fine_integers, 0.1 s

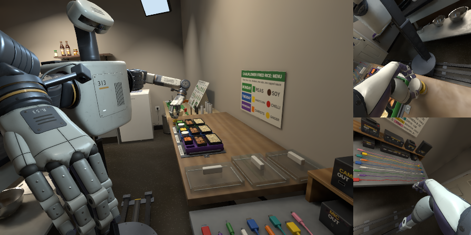R 440 -421 231, 0 0 -100, 98 -18 0, 96, tips 15 -12 123, 21 106 124, 4 106 125, -13 107 122, -28 104 102. L 133 569 69, -2 -1 -100, 26 97 -1, 32, tips 15 -24 124, 24 -71 125, 6 -70 125, -10 -42 56, -22 -42 51. Base. Camera 655 -561 400, -40 88 -27, 92 40 -7
43987,-42058,23084,24087,20154,75,9600,1496,-1205,12306,2110,10565,12424,395,10633,12532,-1254,10668,12163,-2813,10436,10222,13321,56914,6912,-4059,-30958,123,3191,1481,-2355,12426,2444,-7084,12539,587,-7007,12496,-1034,-4209,5586,-2200,-4180,5063,0,0,0

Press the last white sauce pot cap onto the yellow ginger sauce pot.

44005,-42028,23092,24086,20154,72,9600,1492,-1200,12307,2112,10562,12425,393,10631,12533,-1256,10666,12164,-2814,10435,10224,13380,56987,5528,-4057,-30894,83,1703,1994,-6545,10597,2091,-4694,11736,543,-4825,11604,-1009,-4195,5598,-2132,-4096,5099,2,-3,-1
